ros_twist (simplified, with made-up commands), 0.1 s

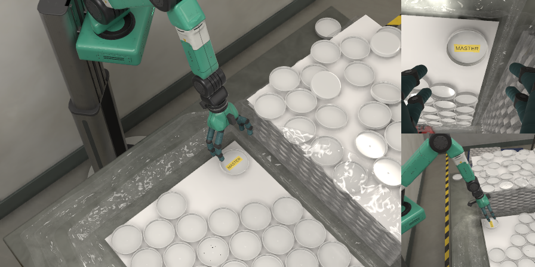R 480 -300 130, 29 -21 -93, 58 81 0, 110, tips 19 -62 147, 18 63 147, -18 63 147, -18 -63 147. Camera 585 -1235 1730, -11 51 -85, 99 16 -3

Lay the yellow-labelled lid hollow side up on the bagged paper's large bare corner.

twist: {linear: {x: 0.000, y: 0.000, z: 0.000}, angular: {x: 0.00, y: 0.00, z: 0.00}}
gripper: {position: 0.110}
thumb: {thumb_x: 0.000, thumb_y: 0.000, thumb_z: 0.000}
index: {index_x: 0.000, index_y: 0.000, index_z: 0.000}
middle: {middle_x: 0.000, middle_y: 0.000, middle_z: 0.000}
ring: {ring_x: 0.000, ring_y: 0.000, ring_z: 0.000}
